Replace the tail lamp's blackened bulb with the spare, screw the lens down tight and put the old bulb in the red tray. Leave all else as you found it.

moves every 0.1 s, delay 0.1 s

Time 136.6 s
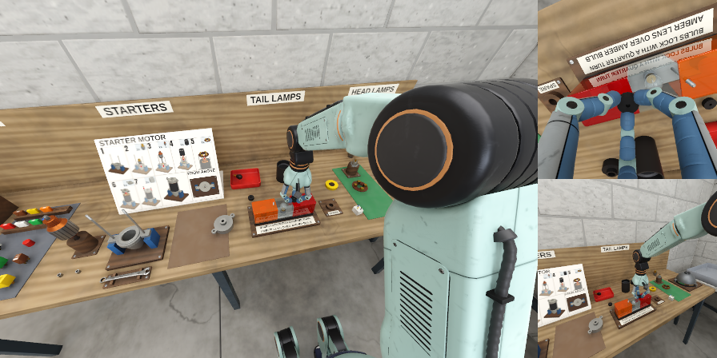C544 R525627361500600500432500573019t500483646i516508645m486508645e542523287

R499498501500555500500
R499498501500555500500
R499498501501555500500i477491486m521487486
R499498501501555499500
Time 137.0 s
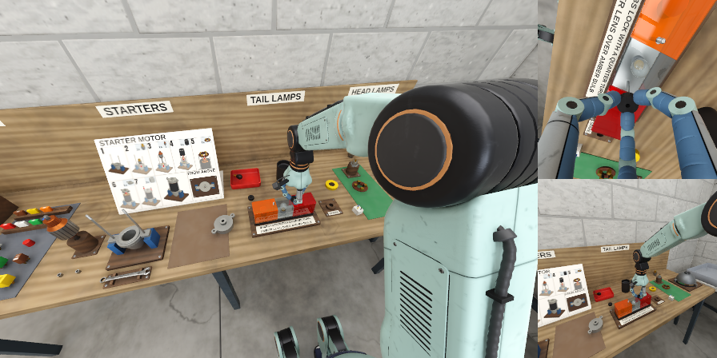C544 R525627361500600500508500600019t500483646i516507645m486509645e543523287

R499498501500554499500
R499498501500555500500
R500498501501555500500
R500498501501554500500i477492487m520485486
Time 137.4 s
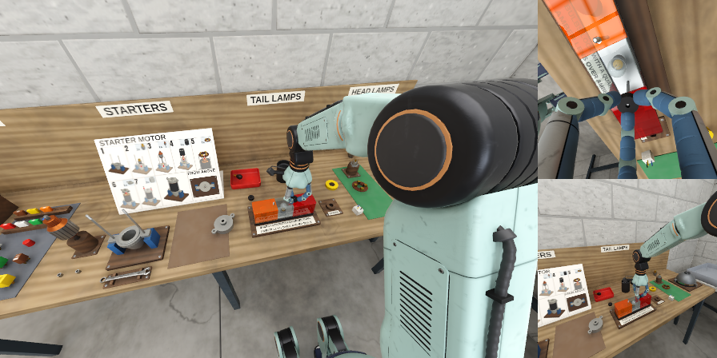C544 R525627361500600500579500562019t500483645i516507645m486509646e543523287

R500498501500554500500
R500498501500554500500i476494487
R500498501500549499500
R500498501500544499500t500517491i475496487m519481485
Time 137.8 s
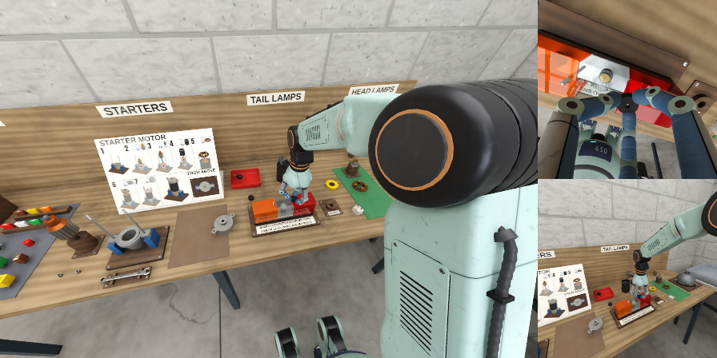C544 R525627361500600500599500486018t500484645i517505645m487511646e543524287

R500498501500537500500i474498487m518479485
R501498500501532500500
R501498500500528499500i473500486m516476485
R500498500500525499500
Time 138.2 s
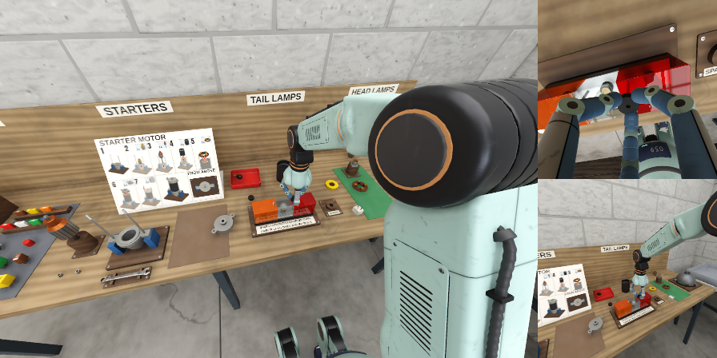C544 R525627361500600500579500439019t500484645i518504645m488513645e543524287

R500498500500520500500i472501486m515475484
R500498500500515500500
R500498500500509500500t501516491i471503486m514473484
hold
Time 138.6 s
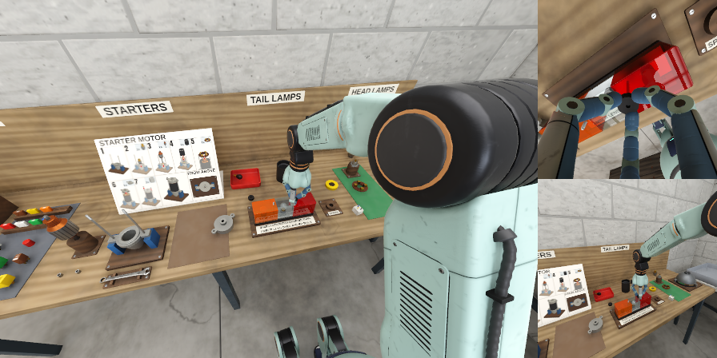C544 R525627361500600500560500420019t500484645i517505645m488514645e543524287

Rt501516491m513471484
Rt501517491i477494487
Rt501513494i484494492m513479488
Rt500505498i494498498m505494497
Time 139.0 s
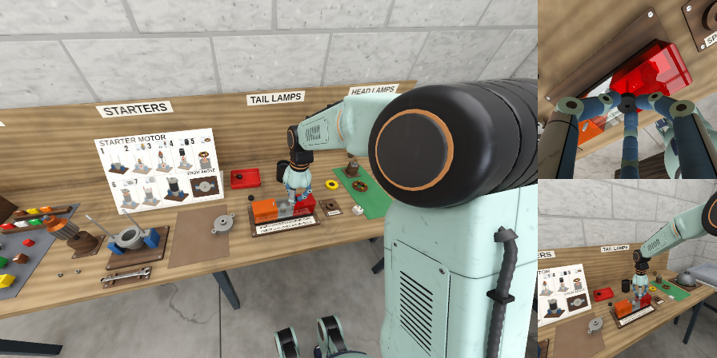C544 R525627361500600500560500420019t500483645i513512645m488513645e543523287

Rt500499500i501500500m499501500
R500499501t500497500i502502500m497501500
R500500500500501500500t500495500i503502500m496501500
hold
Rt500498500m498500500
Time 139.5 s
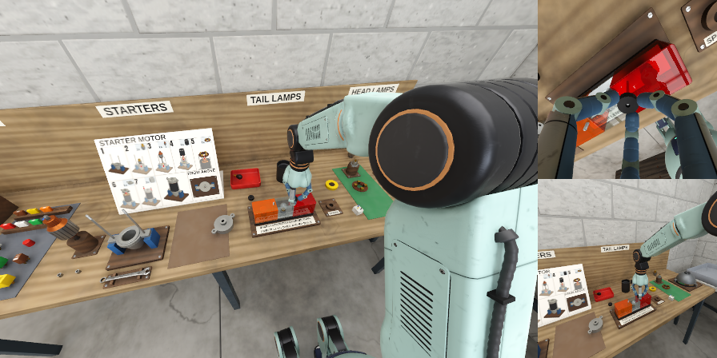C544 R525627361500600500559500419027t500479646i516514646m485515646e543523287

R500500500t500499500i502500500m496500500
Rt500498500i503499500m495499500
Rt500498501i504499501m495498501
Rt500498501
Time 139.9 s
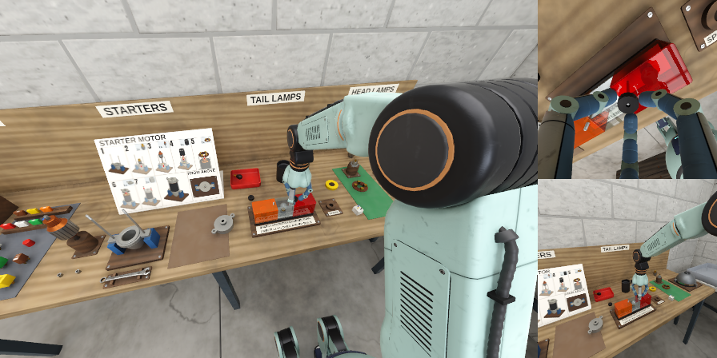C544 R525627361500600500559500419031t500476646i519514646m481515646e543523287

Ri503499501
Rm499499500
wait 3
R500501500
hold
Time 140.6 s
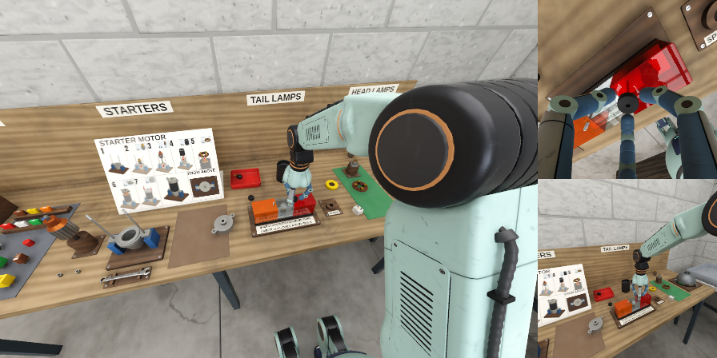C544 R525627361500600500559500419034t500475647i522512647m478513647e543523287

hold
hold
R500490500
R499481501500497500500t500498500i502501500m498501500
R494483503500485500500
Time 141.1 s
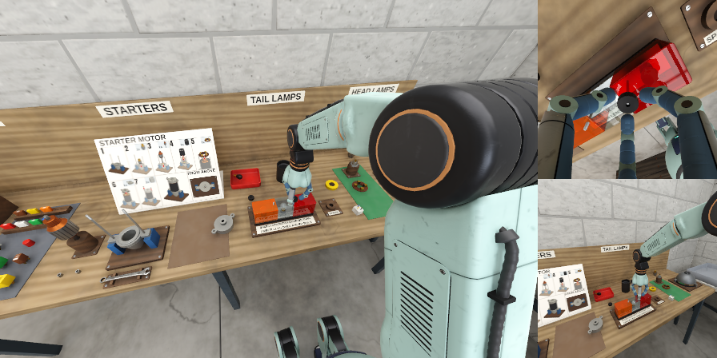C544 R525624361500600500559500420034t500475647i522512647m478513647e543523286

R488489505500473500500
R482496508500461500500
R479499510500451500500
R478500511500448501500
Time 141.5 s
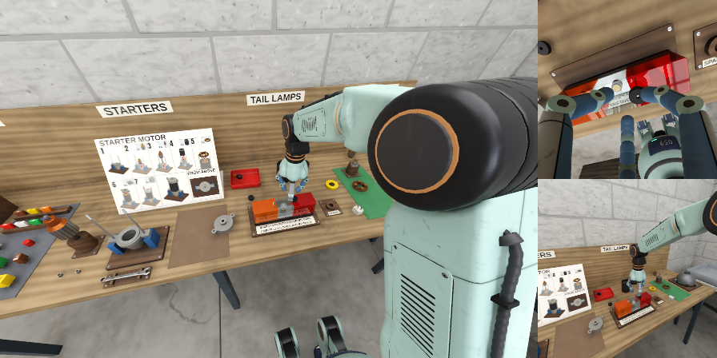C544 R519620364500600500589500455038t500473647i524513647m476514647e540524288

R478500510500447501500
R478500510500447501500
R478500511500447500500
R477501511500446500500
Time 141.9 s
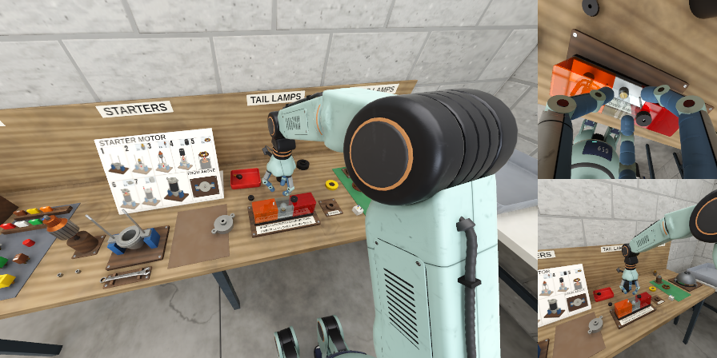C544 R509620368500600500595500532038t500473647i524513647m476514647e536528293

R477501511500446501500
R478500510500447501500
R478500510500448501500
R478500510500447501500
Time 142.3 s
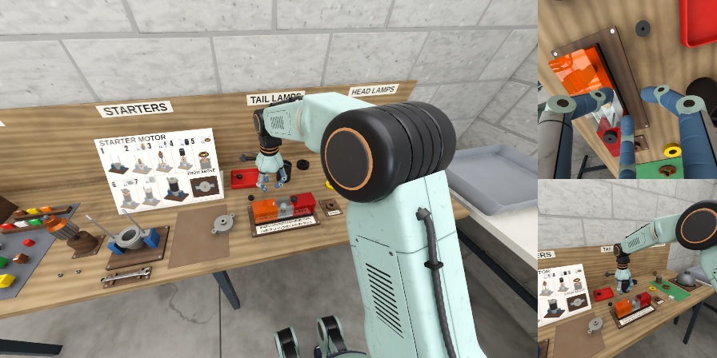C544 R499620373500600500542500591038t500473647i524513647m476514647e531533298

R477501510500447501500
R478502510500447500500
R478504511500448500500
R479510510500450501500
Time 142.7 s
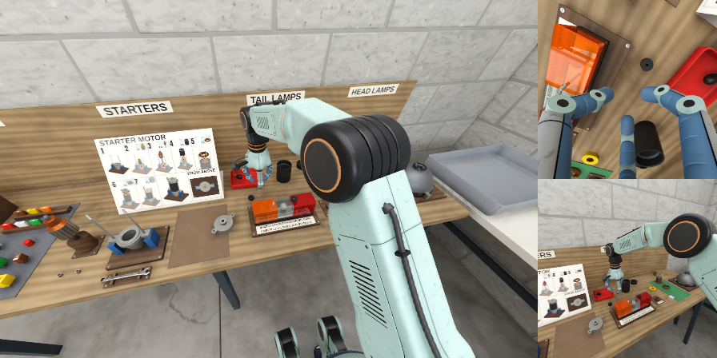C544 R490620376500600500473500596038t500473647i524513647m476514647e527538301

R480518509500453501500
R486530506500466500500
R493540503500480500500
R497537501500491501500
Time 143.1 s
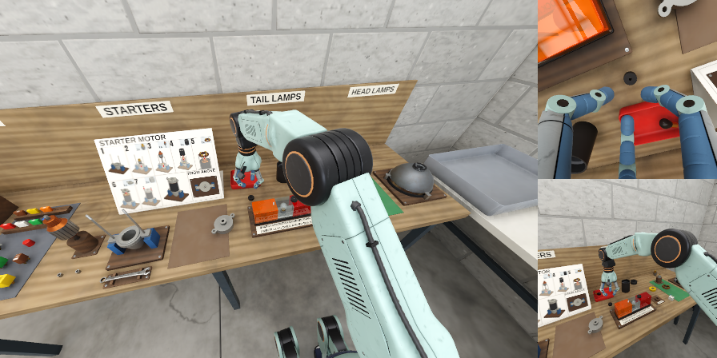C544 R482631380501600500418501557038t500473647i524513647m476514647e521548308

R499526501
R501513500
hold
hold
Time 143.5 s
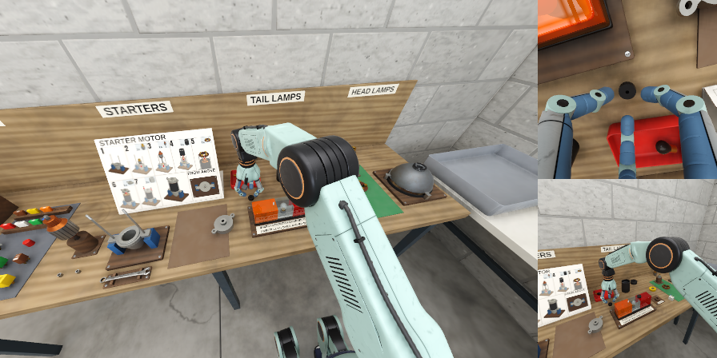C544 R482640381500600499415500553038t500473647i524513647m476514647e521550309

hold
R500509501
R500518501
R500521500
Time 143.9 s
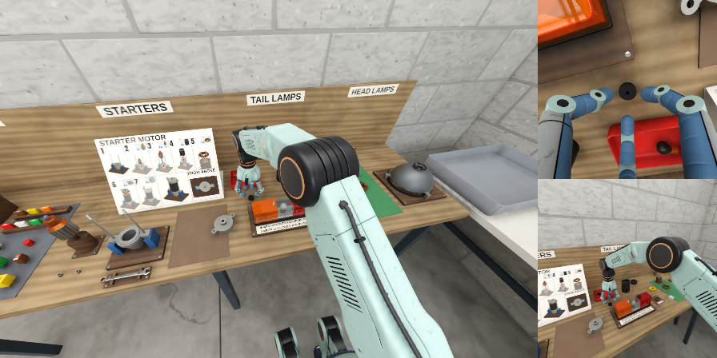C544 R482643381500600499415500553038t500473647i524513647m476514647e520552310

R500518500
R500511500
hold
R500500500
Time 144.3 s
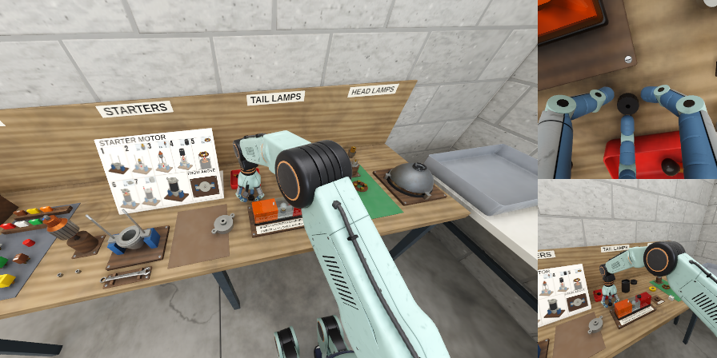C544 R482649381500600500415500553038t500473647i524513647m476514647e520554311

Rt500505500i495497500m504497500
hold
Rt500505500m504497500
Rt500505500i495497500m505498500
Rt500502500i498499500m502499500
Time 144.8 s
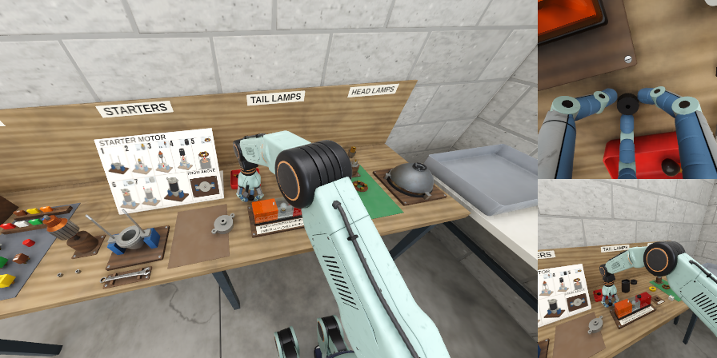C544 R482649381500600500415500553028t500478647i519511647m480511647e520554311

Rt500505498i493496497m506497497
Rt500502500i498499500m502499500
Rt500506497i492495496m508495496
Rt500512495i484491492m515491493
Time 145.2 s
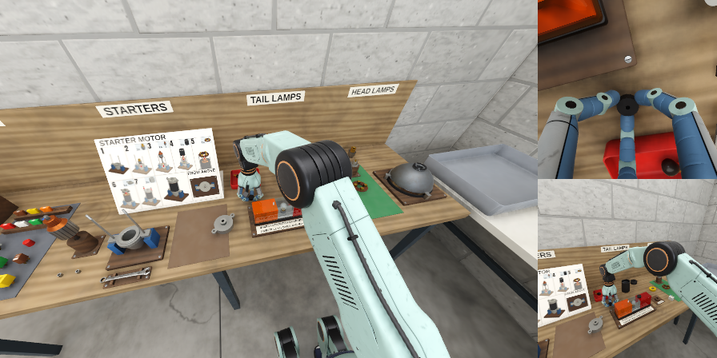C544 R482649381500600500415500553022t500481646i516509647m483510646e520554311

Rt500517491i478488486m521488487
Ri479489488
Rt500515493i480489488
Ri480490488
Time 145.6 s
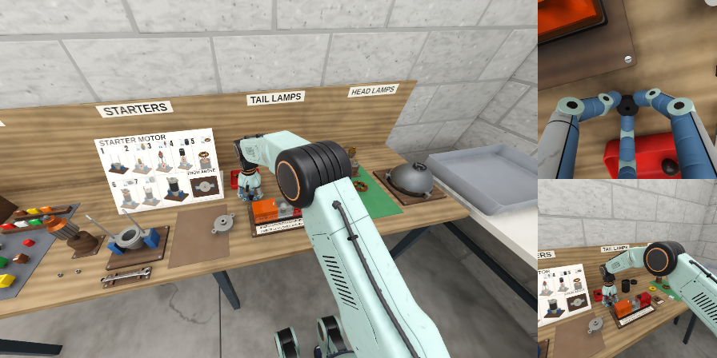C544 R482649381500600500415500553019t500483645i515508646m484509646e520554311

hold
hold
R500490500
R500478500
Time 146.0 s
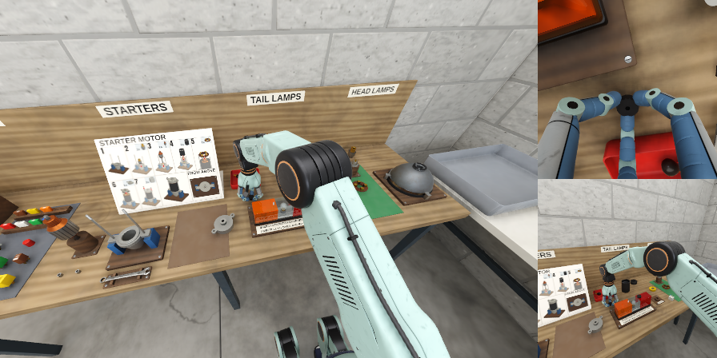C544 R482649381500600499415500553019t500483646i515508646m484509646e520553311

R500465500
R500457500
R501452499500495500500
R504456496500488500500t500514493i480491489
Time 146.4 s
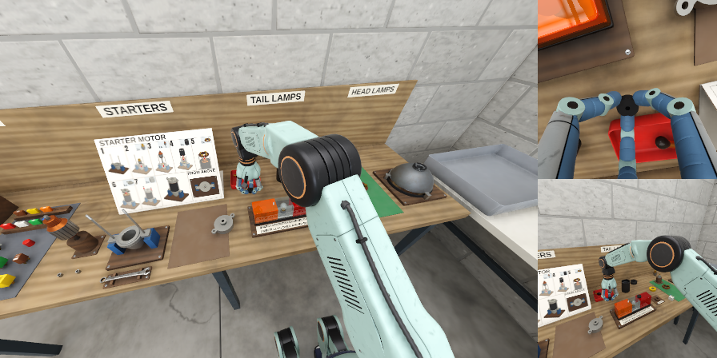C544 R482633381500600500415500553019t500483646i515508646m484509646e522547307

R509466491500476500500
R514478486500464500500
R517489483500456500500
R518495481500451500500
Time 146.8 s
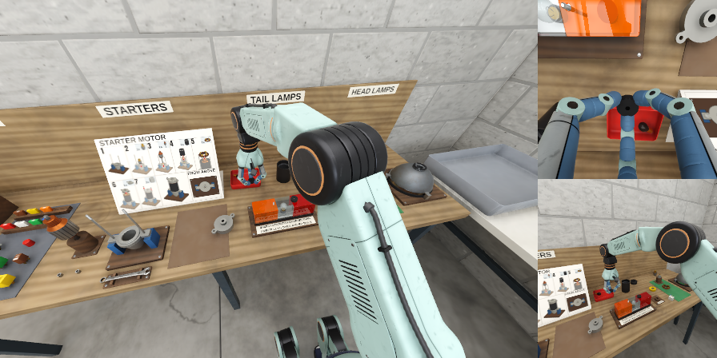C544 R486619376499600500401499513019t500483646i515508646m484509646e527537300

R518499481500450500500
R518499482499451500500
R519499481499450500500
R519499481500449500500
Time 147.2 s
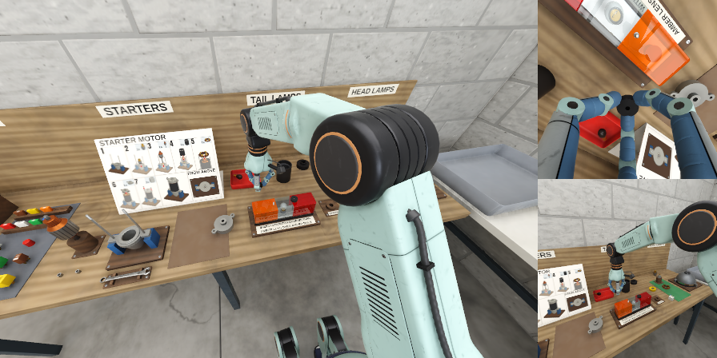C544 R495619368499600500419500442019t500483646i515508646m484509646e532530293

R518499481500450500500
R518500481500451500500i480492489m519487488
R516501484500457500500
R513503487500466500500
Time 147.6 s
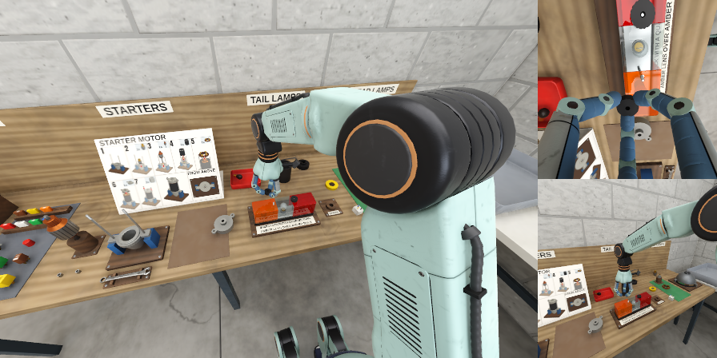C544 R503619360499600500479500402019t500483646i514508646m484509646e537524286

R508509491500477500500
R504513496499489499500
R501509499499496499500m521489488
hold
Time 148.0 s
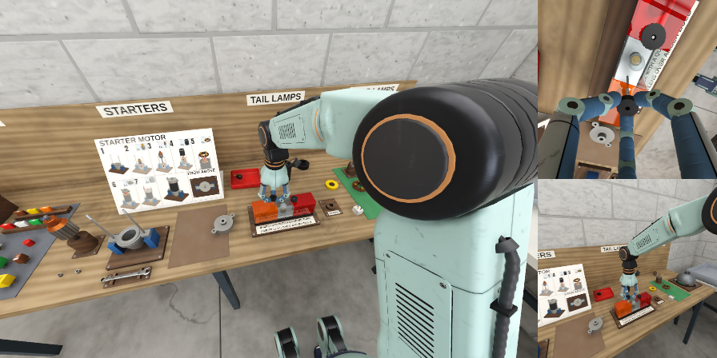C544 R506623356500600500508500400019t500483646i514509646m483508646e537523286

hold
R500500500
R500501500
R501503501
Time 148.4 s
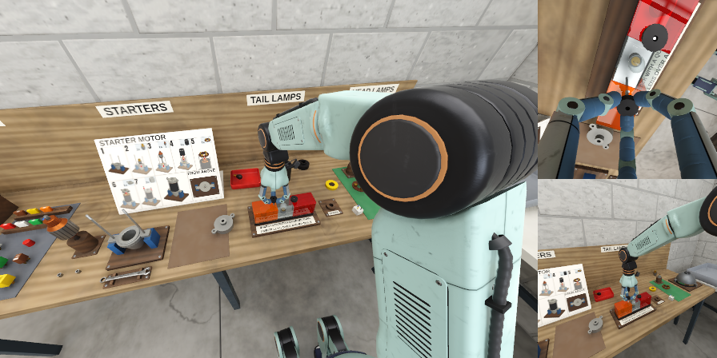C544 R506623356500600500508500400019t500483646i514509646m484509646e537523286

R501505501
R500506501
R500506500
R500506500
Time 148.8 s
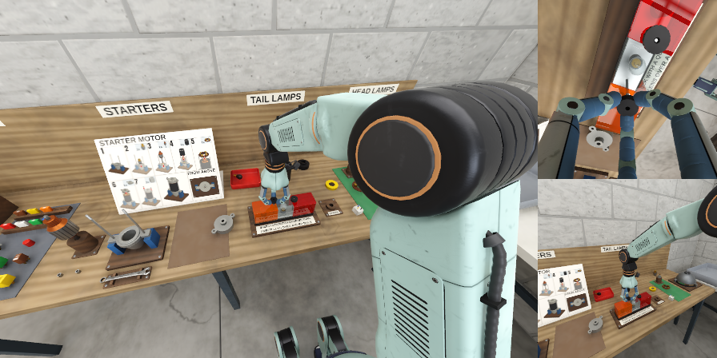C544 R506625357500600500508500400019t500483646i514509646m484509646e537524287

R500505500
R500503500
hold
hold
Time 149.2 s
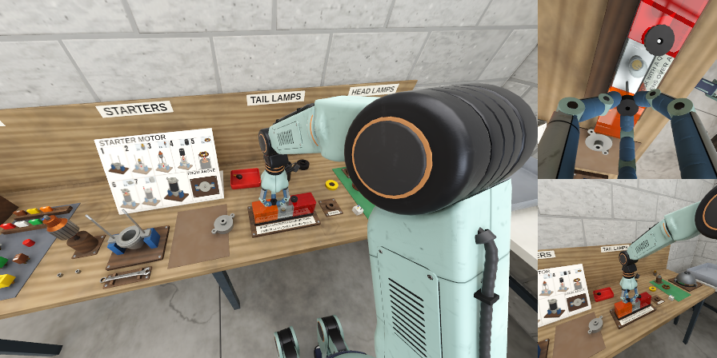C544 R506627357500600500508500400019t500483646i514509646m484509646e537525287

R500500499501511500500
R499500499501525500500
R499500499500539500500
R499500499500550500500
